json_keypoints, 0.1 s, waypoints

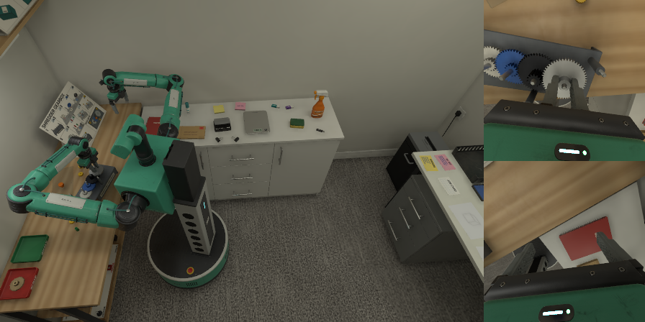R 457 -463 214, 1 0 -100, -8 -100 0, 110. L 449 -44 116, 0 0 -100, 0 -100 0, 20. Base. Camera -552 720 1406, 13 -60 -79, -98 -20 0
{"right": {"points": [456.1, -462.9, 334.4, 461.7, -397.9, 214.5, 451.8, -527.5, 214.2]}, "left": {"points": [448.0, -44.4, 236.4, 448.6, -64.6, 116.4, 448.5, -24.1, 116.4]}, "base": [0.0, 0.0, 0.000]}

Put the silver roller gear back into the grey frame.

{"right": {"points": [456.4, -463.3, 334.1, 462.0, -398.3, 214.3, 452.1, -527.9, 214.0]}, "left": {"points": [449.1, -44.0, 235.0, 449.3, -54.3, 115.0, 449.2, -34.3, 114.9]}, "base": [0.4, 0.8, -0.001]}
